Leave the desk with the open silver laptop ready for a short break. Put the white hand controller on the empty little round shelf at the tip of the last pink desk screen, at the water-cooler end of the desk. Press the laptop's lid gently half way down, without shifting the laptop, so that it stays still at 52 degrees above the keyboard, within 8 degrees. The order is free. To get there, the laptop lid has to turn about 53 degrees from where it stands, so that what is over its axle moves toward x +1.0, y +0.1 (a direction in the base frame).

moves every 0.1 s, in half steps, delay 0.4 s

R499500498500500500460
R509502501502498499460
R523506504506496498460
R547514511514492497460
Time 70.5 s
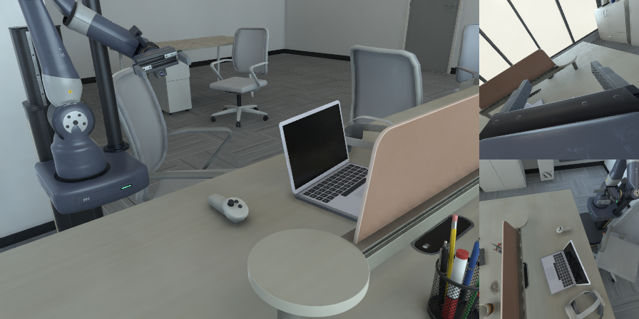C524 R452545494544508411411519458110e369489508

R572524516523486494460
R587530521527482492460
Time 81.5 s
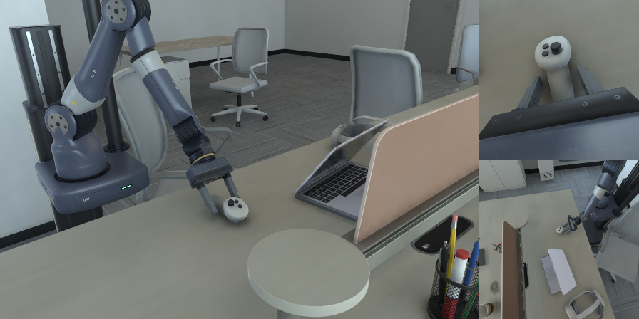C524 R487630459541575447421500439056e429508498

hold
R498496501
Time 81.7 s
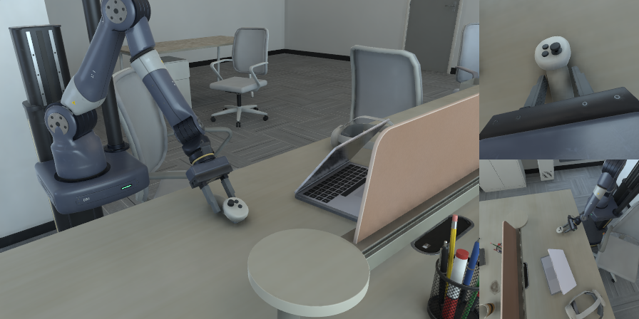C524 R487630459541575447421500439038e429508498

R497486499
R499468498
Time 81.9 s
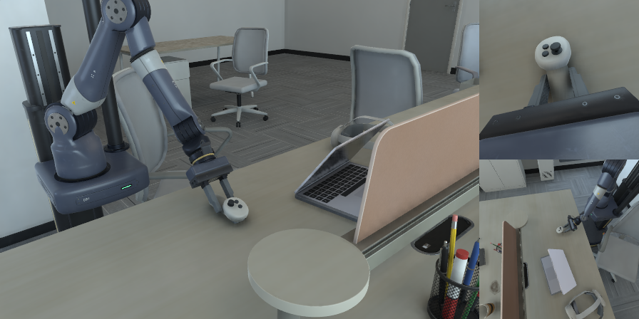C524 R487630459540575447421500439037e429508498

R500444494499502498500
R500422489
R501412480
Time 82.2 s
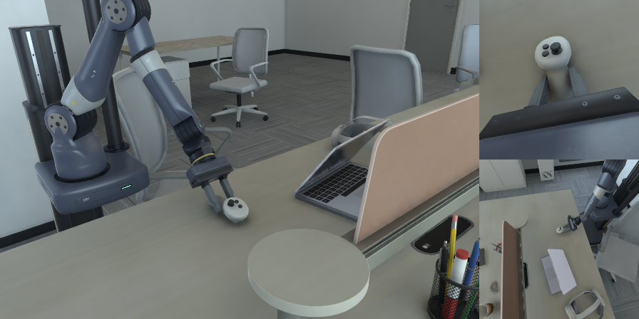C524 R487630459540575447421500439037e428507498

R506408470
R511410455498502501500
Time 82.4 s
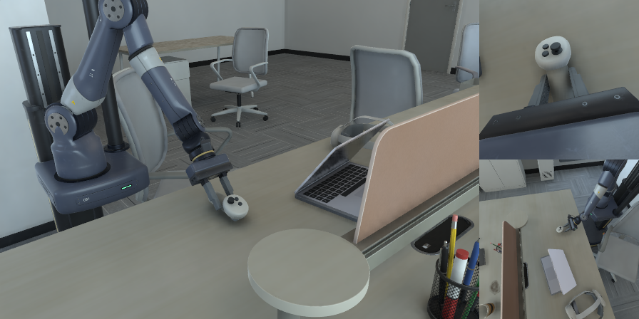C524 R487626459540575447421500439037e424504499

R515414443
R519420429498502501500
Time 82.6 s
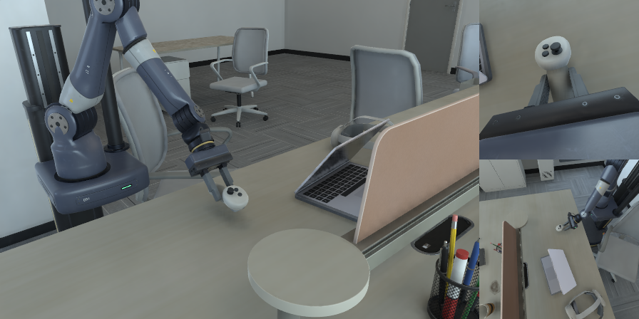C524 R487617458540575447420500440037e416500500

R521430418
R526442407497502499500
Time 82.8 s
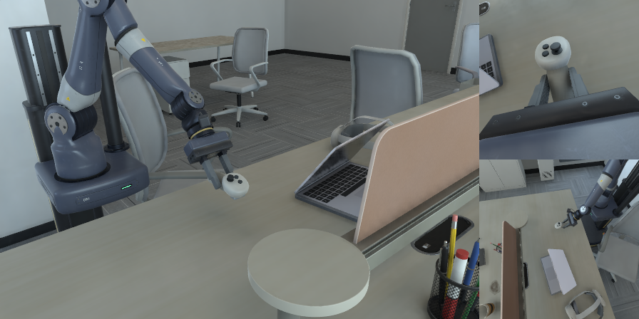C524 R489607454540575447420500440037e410497500

R529452404
R529462400500502500500
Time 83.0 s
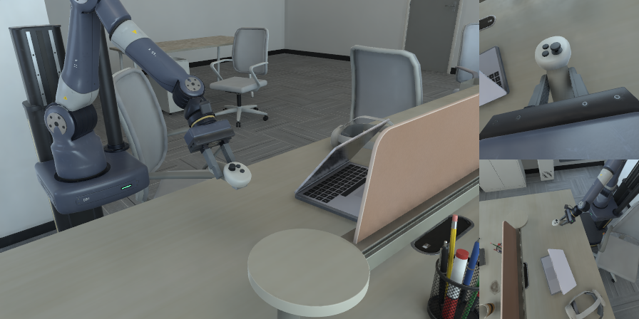C524 R491598447540575447420500440037e407496498

R531470397500504500500
R531478397
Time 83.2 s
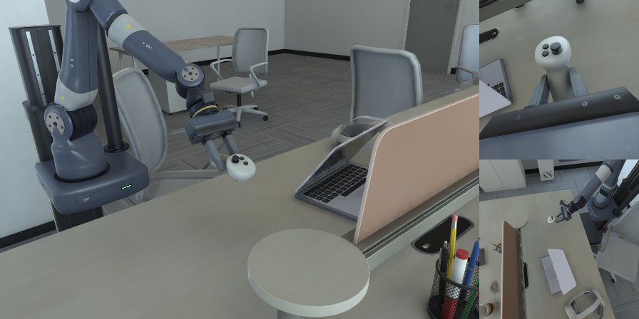C524 R494591438539575446419500441037e407496495

R533486398497502499500
R534492396497502499500
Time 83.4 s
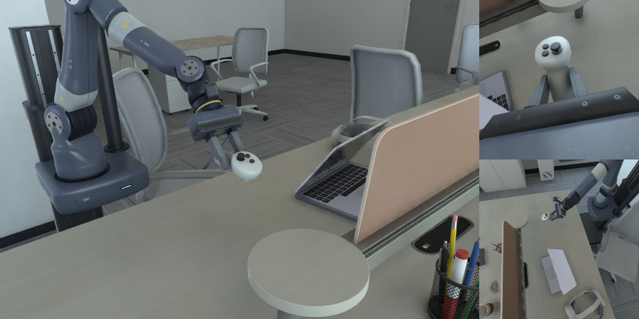C524 R497586427539575446419500441037e410498491

R536498395
R537506397498502501500
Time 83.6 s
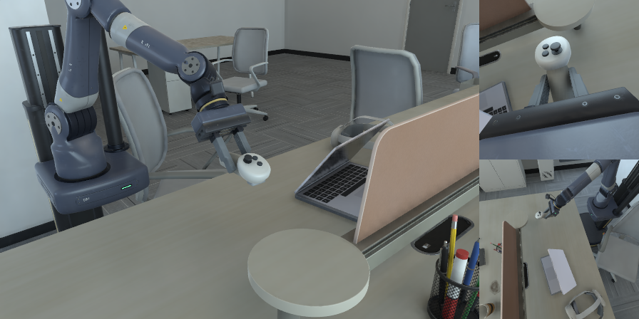C524 R501584416538575446418500442037e414502485

R538512401
R540518405497502499500
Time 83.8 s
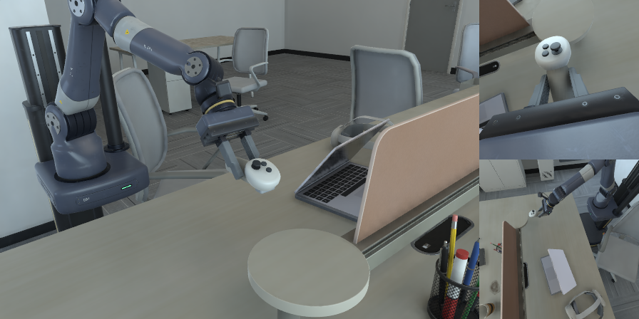C524 R505583404538575446418500443037e419507479

R540522411
R534526430
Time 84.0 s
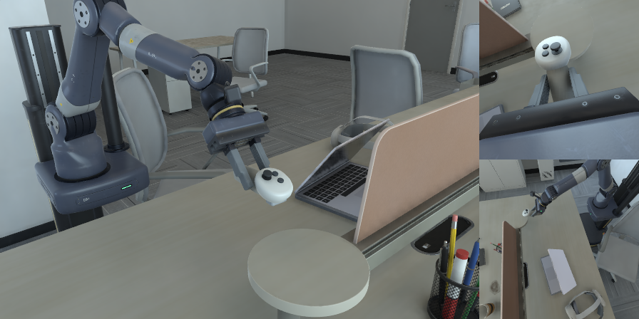C524 R510583393538575446418500443037e424514472

R525524452
R516518473
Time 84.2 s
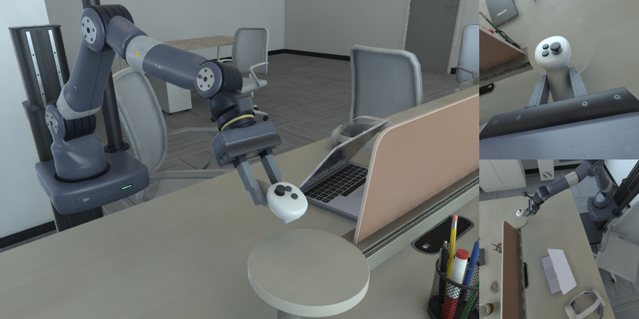C524 R514585382537575445417500444037e429524464

R508512486
R502504493
